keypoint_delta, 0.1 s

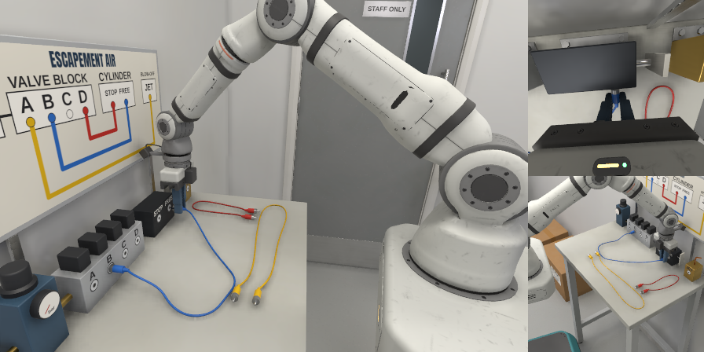R -212 373 723, -1 100 0, 14 0 99, 12. Base. Camera 418, 1 36 93, 100 -4 0

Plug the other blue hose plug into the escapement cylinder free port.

R494499502499501511496501488 B500500500
